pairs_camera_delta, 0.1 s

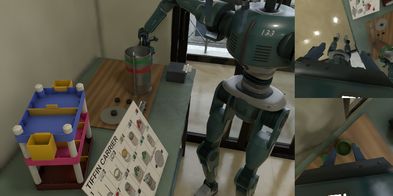R 1 -235 1786, 12 70 70, 75 40 -53, 48. L 238 -235 865, 1 80 60, -66 -44 61, 110. Base. Camera 916, -1 -80 -60

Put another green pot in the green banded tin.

R: position x=+0 y=+0 z=+0 grip=-8 | L: position x=+0 y=+0 z=+0 | base forward=+0 left=+0 turn_left=+0.0
